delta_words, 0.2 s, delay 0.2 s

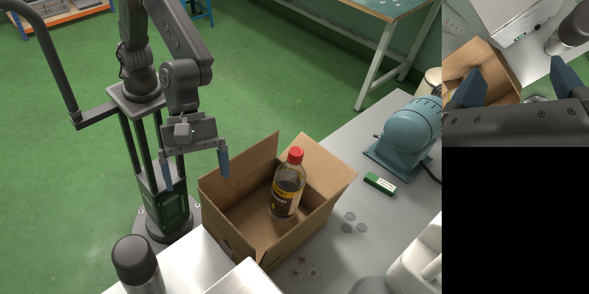R -42 498 383, 17 78 -60, -96 1 -27, 94. Camera 1621, 0 74 68, 100 0 0

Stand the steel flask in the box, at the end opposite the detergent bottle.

R left 80 up 2 near 62 cw 10
